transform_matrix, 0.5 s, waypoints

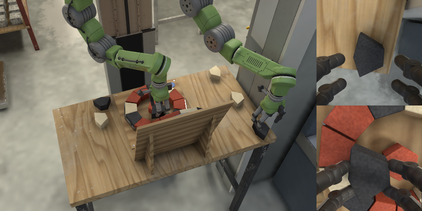R 382 2 87, 0 0 -100, -100 -1 0, 43, tips 19 -29 146, 18 30 146, -18 25 145, -18 -26 146. L 594 396 86, 0 0 -100, -12 99 0, 61, tips 18 39 147, 18 -39 147, -18 -39 147, -18 38 146. Base. Camera 1208 -290 1161, -60 21 -77, 33 94 0
right matrix: 0.005 -1.000 -0.003 0.382 -1.000 -0.005 0.002 0.002 -0.002 0.003 -1.000 0.087; gripper: 0.043; thumb: 0.019 -0.029 0.146; index: 0.018 0.030 0.146; middle: -0.018 0.025 0.145; ring: -0.018 -0.026 0.146
left matrix: -0.993 -0.120 0.003 0.594 -0.120 0.993 0.002 0.396 -0.003 0.001 -1.000 0.086; gripper: 0.061; thumb: 0.018 0.039 0.147; index: 0.018 -0.039 0.147; middle: -0.018 -0.039 0.147; ring: -0.018 0.038 0.146
base: 0.000 0.000 0.000

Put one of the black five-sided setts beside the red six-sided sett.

right matrix: -0.040 -0.999 -0.001 0.384 -0.999 0.040 -0.001 0.003 0.001 0.001 -1.000 0.085; gripper: 0.029; thumb: 0.018 -0.009 0.140; index: 0.018 -0.002 0.134; middle: -0.018 0.002 0.137; ring: -0.018 -0.001 0.137
left matrix: -0.993 -0.121 0.002 0.594 -0.121 0.993 0.001 0.396 -0.002 0.001 -1.000 0.071; gripper: 0.062; ring: -0.018 0.039 0.147
